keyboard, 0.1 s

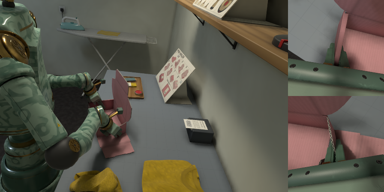R -53 672 782, 43 78 45, 72 1 -69, 2. L -172 664 996, 46 86 20, 40 0 -92, 9. Base. Camera 695, 6 49 87, 99 -11 0

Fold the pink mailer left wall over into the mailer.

R> x2 L> f3 x1
